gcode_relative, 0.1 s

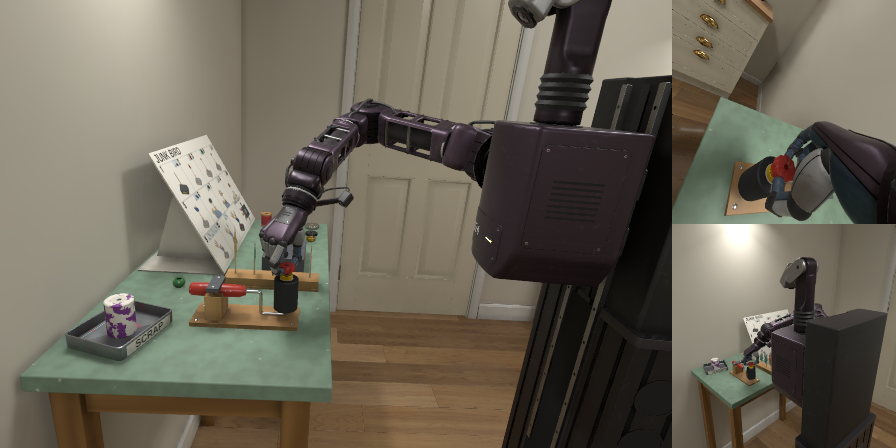R 441 -40 98, 0 -1 -100, 43 90 -1, 13, tips 14 21 91, 14 56 92, 5 37 53, -8 36 47, -18 35 43. Base. Camera 338 602 400, 3 -95 -30, -100 -5 7

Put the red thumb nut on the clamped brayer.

G91 G1 X0.0 Y0.0 Z0.0 A0.1 B0.1 C-9.8 S0.0
